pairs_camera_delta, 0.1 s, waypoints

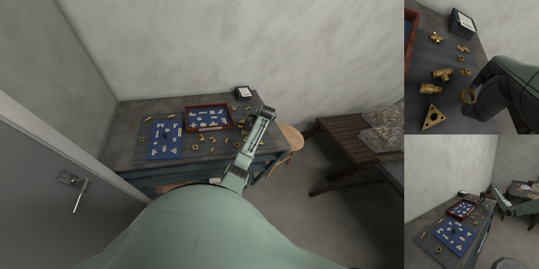R 349 -64 907, 2 58 81, 43 -73 52, 20, tips 20 28 148, 20 83 150, 8 53 78, -13 49 71. Base. Camera 1544, 0 -60 -80

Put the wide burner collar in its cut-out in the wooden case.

position x=-46 y=-27 z=-29 rotation rx=+0.1 ry=-0.6 rz=+0.0 grip=-15 thumb thumb_x=+1 thumb_y=+13 thumb_z=-3 index index_x=+1 index_y=-12 index_z=-3 middle middle_x=+0 middle_y=+1 middle_z=-2 ring ring_x=+0 ring_y=+1 ring_z=-2
